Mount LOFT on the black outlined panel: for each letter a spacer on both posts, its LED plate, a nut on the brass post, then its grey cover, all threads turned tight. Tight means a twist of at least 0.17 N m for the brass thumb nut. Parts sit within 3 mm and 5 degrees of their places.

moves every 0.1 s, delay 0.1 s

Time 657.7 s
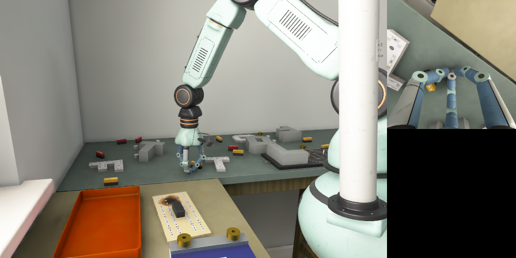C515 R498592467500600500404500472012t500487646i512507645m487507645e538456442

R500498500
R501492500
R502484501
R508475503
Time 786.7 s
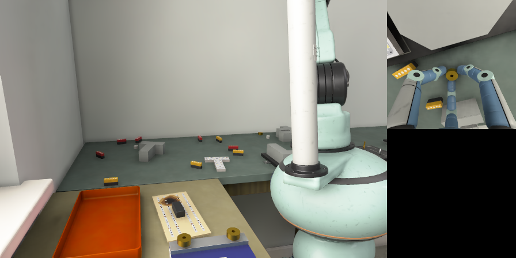C515 R621591532500600500417500556024t500481646i517510647m482510646e600449501

Rt500504499i493496497m506497498
Rt500510496i487492493m513493494
Rt500511495i486492493m514492493
R500499500
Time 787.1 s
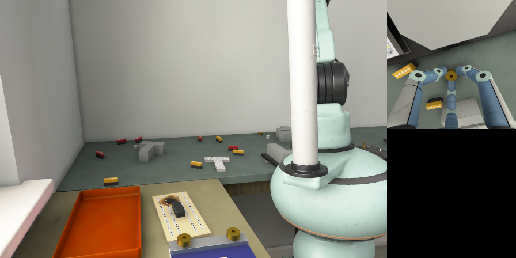C515 R621591532500600500417500556019t500482646i515508646m485510646e600449501

R500496500t500509496i488494494m511493494
R501487499500499500500t500508496m510493494
R503479498500497500500
R511472494500491500500
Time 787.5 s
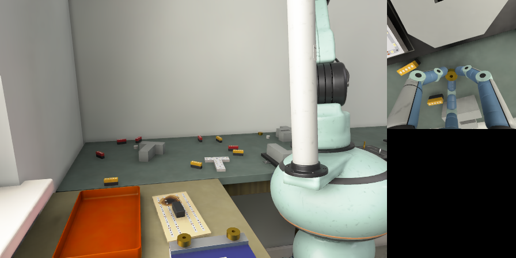C515 R622586531500600500416500555019t500482646i515508646m484509646e599446497

R520470490500484500500
R531476486500476500500t500510495i486493492m513492493
R539486483500469500500t500512494i483492490m515491491
R543495481500466499500t500513494i482491490m516490491
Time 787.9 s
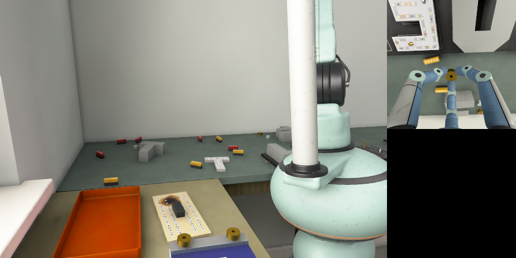C515 R634576525500600501403500524019t500483646i515508646m484509646e603440488

R543500480499465499500t500514493i482491489m517489490
R536504483499470499500
R528506487500477499500i482490489
R518507492500485499500m518490490
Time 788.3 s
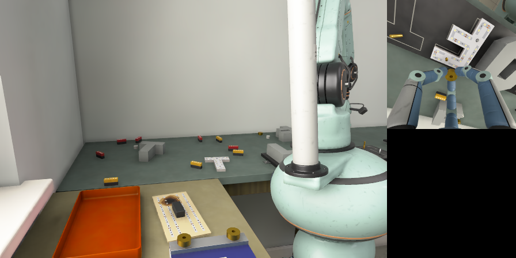C515 R649577518500600500402500480018t500483646i514508645m484509645e613441487

R510507496500492500500
R504505498500497500500
hold
hold
